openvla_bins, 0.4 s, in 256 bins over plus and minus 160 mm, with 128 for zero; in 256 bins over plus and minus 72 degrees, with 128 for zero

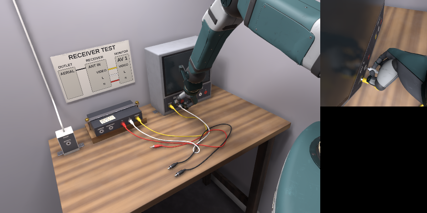R 84 2 1007, -64 51 57, 75 29 59, 1, tips 19 34 106, 19 56 108, 6 45 63. Camera 568, -8 -85 -52

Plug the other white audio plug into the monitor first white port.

127 127 130 128 128 128 0 129 138 122 130 119 121 128 127 131
